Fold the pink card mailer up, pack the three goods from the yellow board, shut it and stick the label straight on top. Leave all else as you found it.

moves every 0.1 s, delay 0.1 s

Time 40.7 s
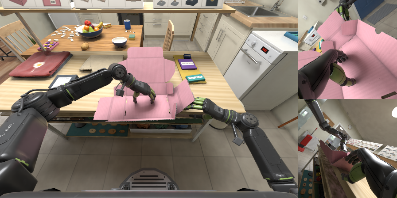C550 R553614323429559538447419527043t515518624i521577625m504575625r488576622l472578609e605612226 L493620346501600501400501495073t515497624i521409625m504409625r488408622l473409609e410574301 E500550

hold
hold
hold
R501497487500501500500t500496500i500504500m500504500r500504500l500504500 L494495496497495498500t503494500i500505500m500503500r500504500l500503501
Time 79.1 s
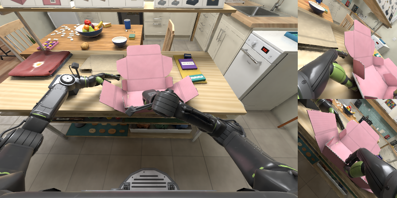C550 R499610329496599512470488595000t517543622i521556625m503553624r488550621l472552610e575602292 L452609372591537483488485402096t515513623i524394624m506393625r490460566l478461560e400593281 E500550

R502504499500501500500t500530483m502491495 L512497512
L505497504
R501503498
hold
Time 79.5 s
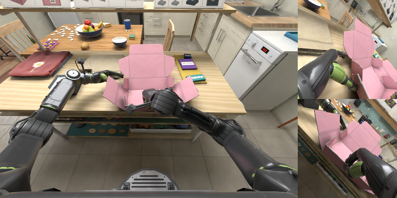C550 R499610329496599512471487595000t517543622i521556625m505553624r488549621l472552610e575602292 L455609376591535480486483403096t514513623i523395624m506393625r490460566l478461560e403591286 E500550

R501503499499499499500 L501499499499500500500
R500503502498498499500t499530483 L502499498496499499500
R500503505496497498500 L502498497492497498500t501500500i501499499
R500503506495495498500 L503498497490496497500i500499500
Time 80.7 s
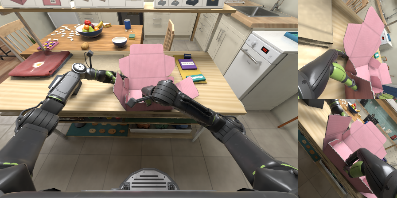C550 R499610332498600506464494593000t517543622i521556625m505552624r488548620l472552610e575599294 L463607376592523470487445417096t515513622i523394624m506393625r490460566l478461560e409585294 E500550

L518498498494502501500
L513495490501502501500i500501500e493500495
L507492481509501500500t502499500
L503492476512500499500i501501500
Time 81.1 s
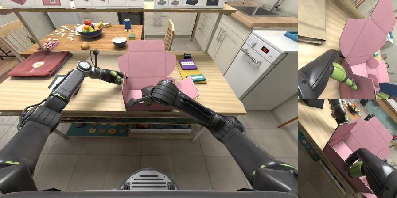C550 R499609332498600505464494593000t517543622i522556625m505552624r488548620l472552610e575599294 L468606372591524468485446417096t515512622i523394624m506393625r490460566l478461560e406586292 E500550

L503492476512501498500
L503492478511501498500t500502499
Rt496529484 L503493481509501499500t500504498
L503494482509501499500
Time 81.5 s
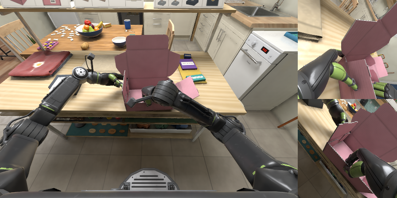C550 R499609332498600506465494593000t517543622i522556625m505552624r488548620l472552610e575599294 L469603363592528471484460410096t516514621i524394624m506392625r490460566l478461560e399590283 E500550

L503495483508501499500t500502499
L503497489t499501500m500503501
Rt495529484i497475486r500500501 L503498495501500500500i499503501m500505501
Li499505502
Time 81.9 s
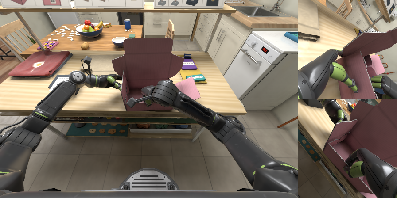C550 R499610332498600506464494593000t517542623i522555625m505552623r488548620l472552610e575599294 L470602359592529474484467407096t515516620i524394624m506390624r490460566l478461560e396592278 E500550

Rm499493496r500498499 Li499506502m501507502
L502500499498501500500i499507502m501507502
L503501500492499498500m501507502
L505501501485497495500i500505501
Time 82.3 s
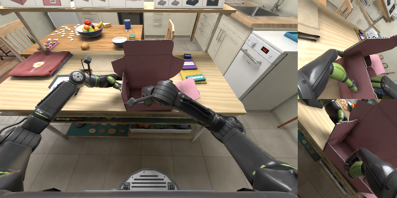C550 R499610332498600506464494593000t517543623i522556625m503551623r488547620l472552610e575599294 L470602359592527473484464408096t514517620i523399625m507393625r490460566l478461560e396592279 E500550

L506501500481496494500
L507501499481496495500i500504501m499506501
L509501497489493499500t501499500i499505501
L511501494498490504500m498507501
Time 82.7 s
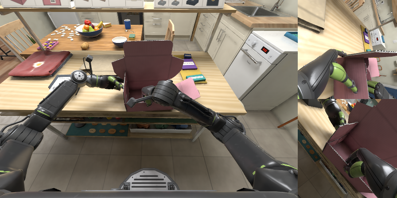C550 R499610332498600505464494593000t516543623i521555625m503551623r488548620l472552610e575599294 L471602360596516477489446417096t514517620i524401626m508392625r490460566l478461560e396591279 E500550

L511501492503488507500i499505501
L512502492505489507500t501500500i499504501m497507501
L512503493507490506500t501500501
L511505493508490506500i499505501
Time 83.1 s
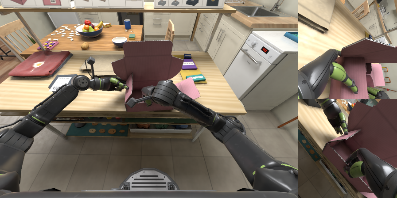C550 R499610332498600505464494593000t516542623i521555625m503551623r488548620l472552610e575599294 L474603360596526496509453412096t515518619i523402626m506394625r490460566l478461560e391589275 E500550

L511506493510492505500e494500492
L510507493511494504500t499498500
L509507493510497503500i499506502
L508508493510499503500t497498500i499507502m499502501
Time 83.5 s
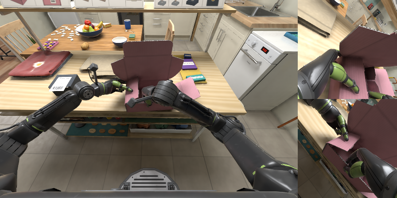C550 R499610332498600505464495593000t516541623i521554625m503551623r488547620l472552610e575599295 L476604359594531510520468407096t519517620i523399625m506397626r490460566l478461560e389590271 E500550

L507509493510501503500t495499501i499508502m499501501
L506510494508502502500t493499500i499510502m500499500
L506511495506503501500t492499500
L506511496t491499499i498510502m501497499
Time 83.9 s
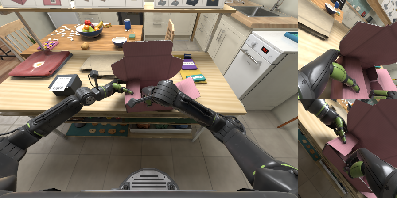C550 R499610332498600505464495593000t516541623i521554625m503551623r488547620l472552610e575599295 L475606359594532513520481404096t520517620i524399625m505397626r490460566l478461560e389592269 E500550

L505510496502502501500t490499499i498510502m501497499
L505510496502502501500t488499499i498511502
Rt495530484i498475487r501497499 L505509499i499511503
L505508501t487500499i499511503m500499500
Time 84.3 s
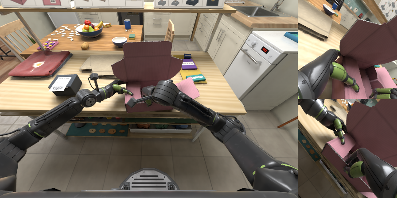C550 R499609332498600505464495593000t516542623i521554625m503551623r488548620l472552610e575599295 L475607359594531513518483403096t519517620i523400625m506394625r490460566l478461560e389592269 E500550

L505507500t487499500
Lt486497500i499507501
Lt486496500
Lt486496500i499505501
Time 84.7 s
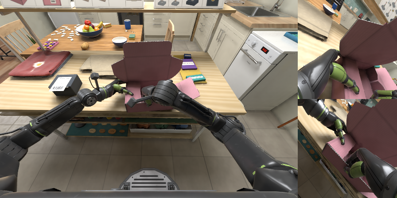C550 R499609332498600505464494593000t515542623i520554625m503551623r488547620l472552610e575599295 L476608360594531512518483403096t517519620i523404626m506394625r490460566l478461560e389592270 E500550

Lt486496500
L504507498501501502500
Lt487495499i499507501
Rt497520491i500483492m501496498r500498499
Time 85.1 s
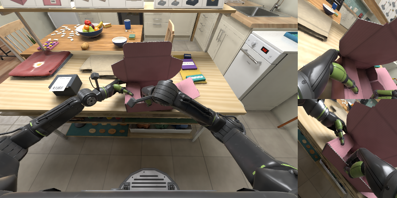C550 R499609332498600505464494593000t515542623i520554625m503551623r488547620l472552610e575599295 L476608360594531512518483403096t514518620i523403626m506394625r490460566l478461560e389592270 E500550

R501503500t499505498i500496498m500499499r500499500 Lt487495499
R500502500t499499500i498501500m500502500r500502500l500502500 Lt489496500i499505501
R499501499t498497500i496503500m499504500r500504500l500504500 Lt491496500
R501495498t499494500i499506500m499508501r500509500l500508500 Lt493497500
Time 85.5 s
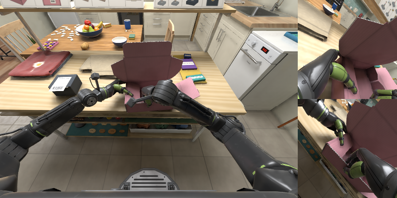C550 R499610332498600505464495593001t516538623i521556625m503553623r488549620l472554609e575599295 L476608360594531513519483403096t512518620i523404626m506394625r490460566l478461560e390592270 E500550

R504480496501499501500t499480500i499520500m500520502r500526502l500519500 Lt494497500
R506467494502499501500t499477500i500517500m501518502r500522501 Lt491495500
R506463493503499501500t500485500m501513501 Lt497496501
R505467493502499501500t500496500r500506500l500508499 Lt495494502i500502501
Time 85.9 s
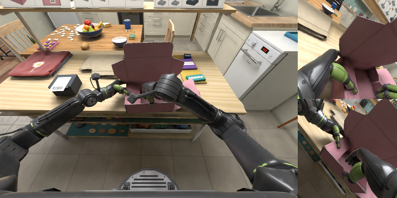C550 R501598331497600507463492593042t515517624i521574625m503573625r488573621l472573610e574595298 L476608360594531512518483403096t512519619i522406627m506394625r490460566l478461560e389592270 E500550

R503481496501499500500t500502501m500502500 L500504499t502494502
Rt500502501 Lt498493502
Rl500501500 Lt502494502i500503501
Lt500494502i500501500
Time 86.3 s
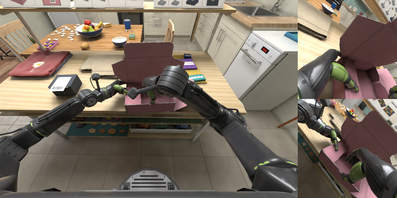C550 R501594330497600508462491592041t515518625i521575625m503574625r488576622l472578609e573593299 L476608359594532512517483403096t517516620i523406627m506394625r490460566l478461560e389592270 E500550

R501499499i500501501m501501500 Li500500499
Rt500496501i500507502m501504501r500498499 Lt494494501i500498499
Rt500486501i501516502m501512501r500483491l502490499
Rt500476500i502524499m501522501r501470474l505472489 Li500498500
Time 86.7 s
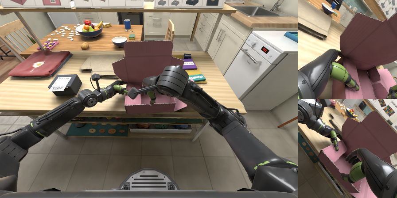C550 R501594330497600508462491592053t515513626i521583627m504580626r488570619l473575609e573593300 L476609359594532511517483403096t518514621i523404626m506394625r490460566l478461560e389592270 E500550

Rt500475497i503522497m502525499r502470456l507462467 Lt494495501
Rm502519499r502483457l504475458
Ri501506499l502492465
Rl500500483 Lt495495502
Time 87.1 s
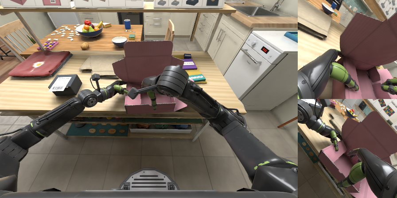C550 R501594330497600508463491592096t515489623i524605624m506606626r490540569l479539566e573593300 L476609359594531511517483403096t517513621i523403626m506394625r490460566l478461560e389592270 E500550

Rr500501497l500500495 Lt495494502
R504499499501499501500t500508502i500494501m500496500l500500498 Lt496495501
R524494500505493504500t500518502i500485501m500488500 Lt496495501
R547489501510486508500i500486501 Lt499497501
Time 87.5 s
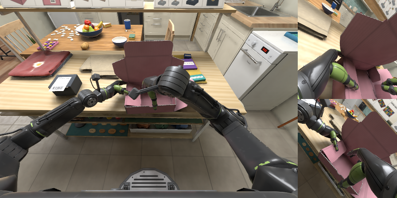C550 R505593330494599511459488590088t515496624i524598626m507601626r490540566l478539560e579594297 L477609359594531511517483403096t518511623i523403626m506394625r490460566l478461560e390592270 E500550

R559486500512482510500t500512500i500489500m500489500 Lt495497501i501500500
R561486500513480510500t500511500i500489500m500489500 Li500499500
R559486500513480510500t500513500i500489500m500488500
R558486501513481511500t500506500i500489500m500488500 Lt493498500i500501500
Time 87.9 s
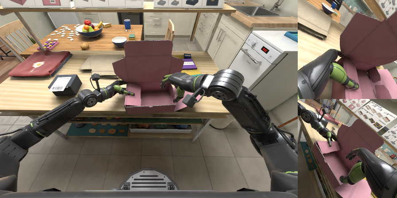C550 R529587331475594524439465571055t515513625i524582626m507586626r490541566l478539560e611593273 L476609359594532511518483403096t519511623i523401626m506394625r490460566l478461560e389592270 E500550

R557486502513481511500t500503500i500495500m500489500
R554486503512482510500t500502500i500496500m500494500e529482449 Lt493499500i501501500
R551496509509482509500t500503500m500497500e507501474 Li501501500
R547510517505479508500t501504499i500496499m500498499r500500499e489518503 Lt494500499i501502501
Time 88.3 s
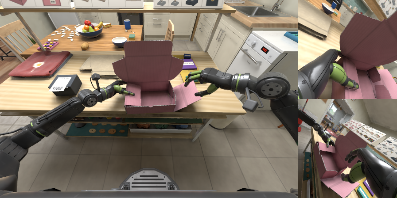C550 R551583334455584530430446546043t515517625i524575626m507576626r490541566l478539560e624587252 L476609360594532511518483403096t519511623i523402626m506394625r490460566l478461560e389592270 E500550

R543518521502476507500t500501500i500499500m500499500 Lt494500499
R540519521502475507500i500501500 Lt494501499
R536518518502476506500 Li501501500
R532516515502478505500 Li501500499
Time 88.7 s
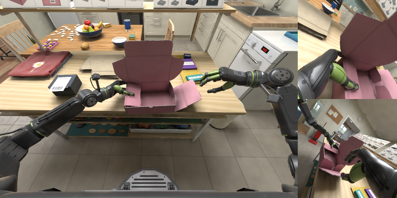C550 R569590342438577515425436518041t515518625i524575625m507575626r490540566l478539560e616593264 L476609359594532511518483403096t519513622i523403627m506394625r490460566l478461560e389592270 E500550

R527515514501481504500 Li501499499
R515521513500485502500 Lt494497500
R503528513500489500500
R495532513499491499500 Lt494496500
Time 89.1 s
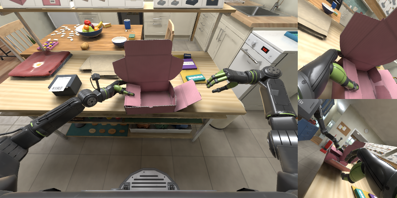C550 R577599348432574502426432501042t515518625i524575625m507575626r490540566l478539559e608589280 L476609359594532511518483403096t518511622i524402626m506394625r490460566l478461560e389592270 E500550

R494532513499492499500 Lt495496501i500501501
R495521508500495499500 Lt494497500i500502501
R497507502 Li500503501
R499500499500499499500
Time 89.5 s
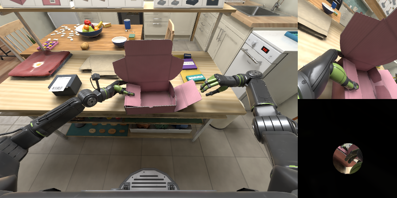C550 R576608351432574497426432496042t515518625i524575625m507575626r490540566l478539559e602586289 L476609359594532511518483403096t519510622i523402626m506394625r490460566l478461560e389592269 E500550

hold
R500499499
hold
hold
hold
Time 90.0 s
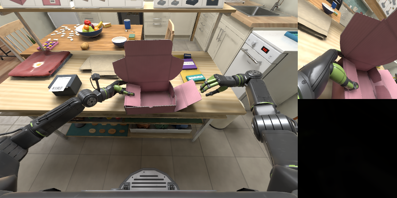C550 R576608352433574496426433496042t515518625i524575625m507575626r490540566l478539559e602585289 L476609359594532511518483403096t519509623i523403626m506394625r490460566l478461560e389592269 E500550

Li500501500
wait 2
Li500502501
hold
Lt493498500i500501500
hold
Li501499500
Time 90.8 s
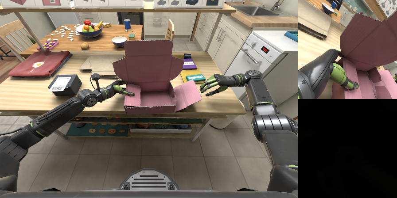C550 R576608352433574496426433496042t515518625i524575625m507575626r490540566l478539559e602585289 L476609359594532511518483403095t518509623i523404627m506394625r490460566l478461560e389592269 E500550

Li501500500
Li501500500
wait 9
Lt493498500
hold
hold
hold
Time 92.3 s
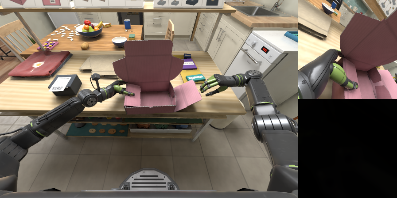C550 R576608352433574496426433496042t515518625i524575625m507575626r490540566l478539559e602585290 L476609359594532511518483403096t518509623i523402626m506394625r490460566l478461560e389592270 E500550

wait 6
Lt493498500
hold
hold
hold
hold
Li501501500
hold
hold
hold
hold
hold
Li500501501
hold
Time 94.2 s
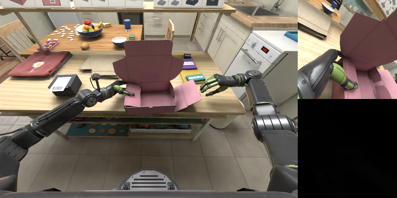C550 R576608352433574496426433496042t515518625i524575625m507575626r490540566l478539559e602585290 L476609359594532511518483403096t518509623i523402626m506394625r490460566l478461560e389592270 E500550

Li500502501
hold
Li501501500
hold
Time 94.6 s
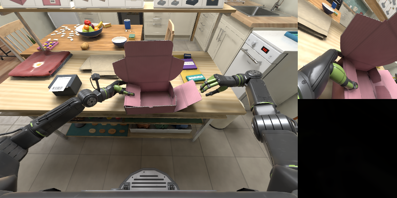C550 R576608352433574496426433496042t515518625i524575625m507575626r490540566l478539559e602585290 L476609359594532511518483403096t518509623i523402627m506394625r490460566l478461560e389592270 E500550

Li501499499
Li501498499
hold
Li500500501
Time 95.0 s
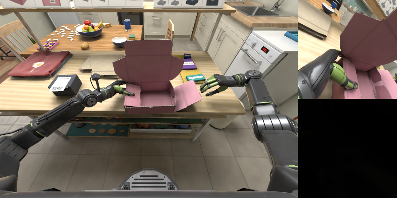C550 R576608352433574496426433496042t515518625i524575625m507575626r490540566l478539559e602585290 L476609359594532511518483403096t517509623i524400626m506394625r490460566l478461560e389592270 E500550

Li500502501
Li500502500
hold
hold
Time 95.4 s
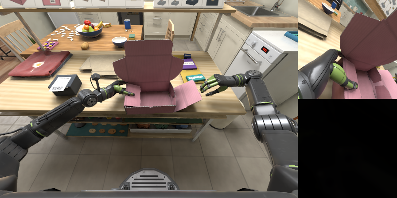C550 R576608352433574496426433496042t515518625i524575625m507575626r490540566l478539559e602585290 L476609359594532511518483403096t517509623i523402626m506394625r490460566l478461560e389592270 E500550

Li500502501
Li500503501
hold
Li501501500
Li501501501
Li501500500
hold
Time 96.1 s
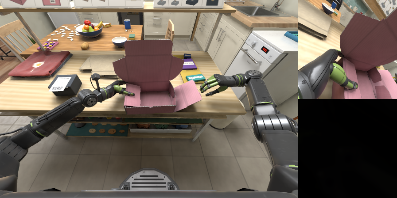C550 R576608352433574496426433496042t515518625i524575625m507575626r490540566l478539559e602585290 L476609359594532511518483403096t517509623i523400626m506394625r490460566l478461560e389592270 E500550

hold
Li500498499
Li501496499
Li501494498
Li501494498
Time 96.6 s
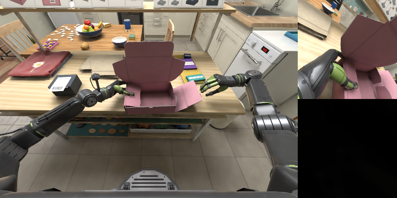C550 R576608352433574496426433496042t515518625i524575625m507575626r490540566l478539559e602585289 L476608359594532511518483403096t517509623i523401626m506394625r490460566l478461560e389592270 E500550

Lt494499500i501494498
Li501494498
Li501494498
Li500495498
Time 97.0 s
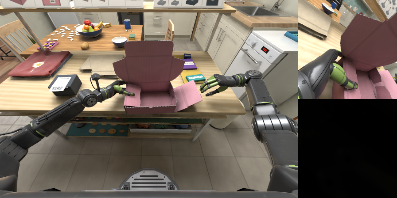C550 R576608352433574496426433496042t515518625i524575625m507575626r490540566l478539559e602585289 L476609359594532511518483403096t517509623i524396625m506394625r490460566l478461560e389592270 E500550

hold
hold
hold
Li501497499
hold
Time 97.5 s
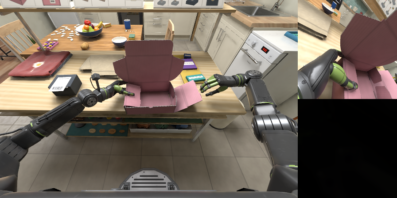C550 R576608352433574496426433496042t515518625i524575625m507575626r490540566l478539559e602585290 L476608359594532511518483403096t517509623i523394624m506394625r490460566l478461560e389592270 E500550

hold
R495504490500501499500 Lt495498500i501500500
R490507482500502500500
R482505484 Li501501501
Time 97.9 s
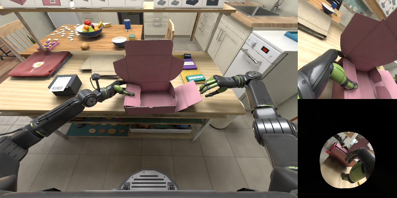C550 R574610348433574497426433497042t515518625i524575625m507575626r490540566l478539559e604590284 L476608359594532511517483403096t517509623i524392623m506394625r490460566l478461560e389592270 E500550

R474500493500501502500 Li500502501
R469498498500500503500e496511494
R468495499500500504500
R462483498500500507500
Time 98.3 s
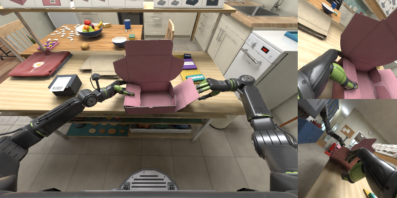C550 R562610346431572497428431497042t515518625i524575625m507575626r490540566l478539559e603596279 L476609359594532511518483403096t517509623i524393624m506394625r490460566l478461560e389592270 E500550

R454473497500500511500 Li501501500
R452475497500500512500
R457486498500500510500 Li501501500
R465494498m500501500 Lt495499500
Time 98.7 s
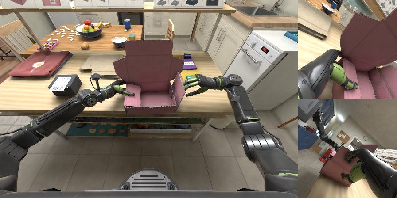C550 R542601346420561497439420497041t515518625i524575625m507574626r490540566l478539559e596603279 L476608359594532511518483403096t517509623i524395624m506394625r490460566l478461560e389592270 E500550

R473499498500500500500
R480503499500500496500 Li499500500
R485506499500500494500
R489509499500500489500 Li499501500
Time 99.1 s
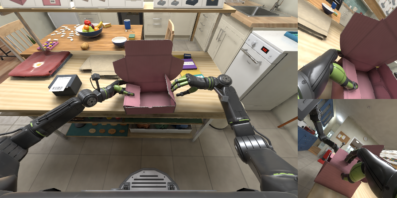C550 R533602345423563497437423497041t515518625i524574625m507575625r490540566l478539559e593605279 L476608359594532512518483403096t517509623i524394624m506394625r490460566l478461560e389592270 E500550

R493510499501500485500 Li500503501
R495509499501501482500e511488505 Li500504501
R496509499500501481500 Li500505502
R498506500500500487500m499497499 Li500505502
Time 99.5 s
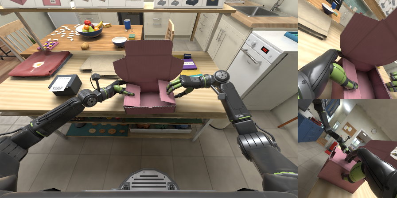C550 R531606345440580498420440497043t515518625i524575625m507578626r490540566l478539559e596601281 L476609359594532512518483403096t517509623i523398625m506394625r490460566l478461560e389592270 E500550

hold
Rm499496499 Li500504501
Ri500499500m499496500
Rm500495500 Li501501500
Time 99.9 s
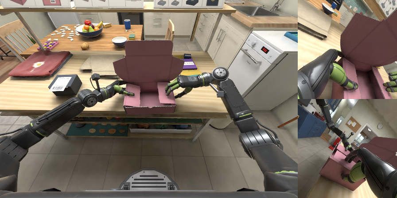C550 R531607345444583498417444497043t515518625i524576625m506577625r490540566l478539559e597600282 L476609359594532512518483403096t517509623i523401626m506394625r490460566l478461560e389592270 E500550

hold
Rm500495499
Rm500494499
hold
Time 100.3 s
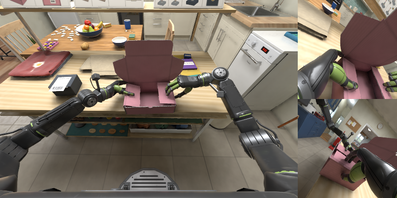C550 R531607345444583498417444497043t515518625i524575625m506577626r490540566l478539559e597600282 L476609359594532512518483403096t517509623i523401626m506394625r490460566l478461560e389592270 E500550

hold
hold
Rm500494499
Rm500494498
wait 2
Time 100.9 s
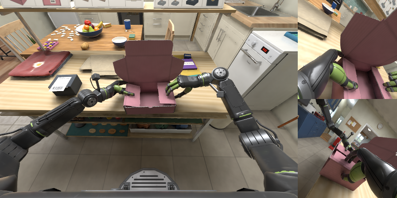C550 R531607345444583498417444497041t515518625i524575625m506575625r490540566l478539559e597600282 L476609359594532512518483403096t517509623i523401626m506394625r490460566l478461560e389592270 E500550

Rm500495499
hold
R501501499500500499500
R499502500500500494500
R495504501500501487500
R493505502500501482500
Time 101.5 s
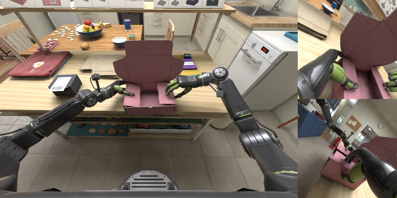C550 R530607345449586498414449497041t515518625i524575625m507574624r490540566l478539559e597598284 L476609359594532512518483403096t517509623i523401626m506394625r490460566l478461560e389592270 E500550

R492506502501501480500m499498501
R493506501501501481500
R494506500500500481500m499500501 Li500501500
R495505499500500481500m500500501
